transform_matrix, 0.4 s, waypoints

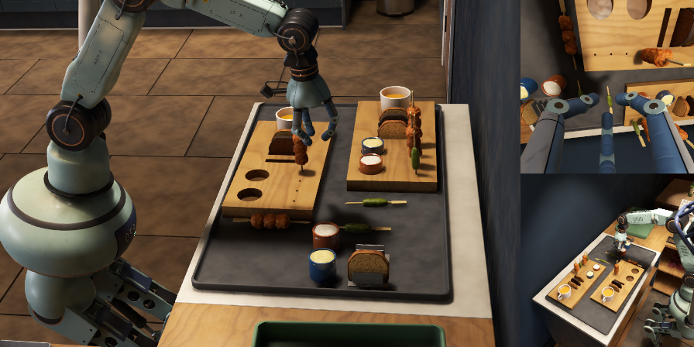R 512 -20 1000, 9 9 -99, 53 84 12, 28, tips 0 -22 146, 19 11 146, -19 11 147. Base. Camera 717 -1623 1837, -18 85 -50, 98 16 -7
matrix: -0.841 0.534 0.085 0.512 0.541 0.836 0.089 -0.020 -0.024 0.121 -0.992 1.000; gripper: 0.028; thumb: 0.000 -0.022 0.146; index: 0.019 0.011 0.146; middle: -0.019 0.011 0.147
base: 0.000 0.000 0.000

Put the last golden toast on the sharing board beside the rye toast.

matrix: -0.517 0.823 0.236 0.543 0.856 0.498 0.138 -0.089 -0.004 0.273 -0.962 0.984; middle: -0.019 0.011 0.146
